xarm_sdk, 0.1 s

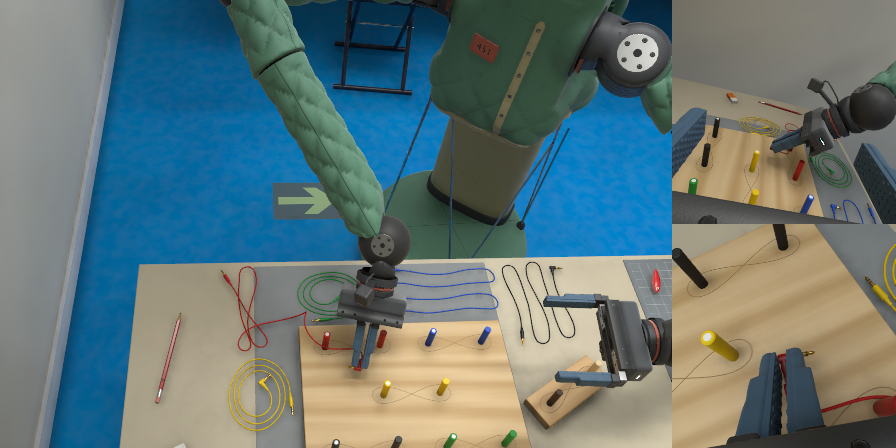R 877 91 66, 64 26 -72, 38 -93 0, 6. L 770 344 252, 50 -86 -7, -86 -51 6, 110. Camera 1390 243 1122, -55 -26 -79, -53 85 9
right.set_servo_cartesian([877.1, 90.7, 66.2, 179.9, -43.9, 22.2])
right.set_gripper_position(46)
left.set_servo_cartesian([770.0, 344.2, 252.0, 140.6, -84.9, -20.2])
left.set_gripper_position(850)

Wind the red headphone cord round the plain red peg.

right.set_servo_cartesian([842.2, 129.1, 63.7, 179.8, -43.9, 25.7])
right.set_gripper_position(4)
left.set_servo_cartesian([770.7, 343.8, 251.5, 141.4, -84.9, -21.0])
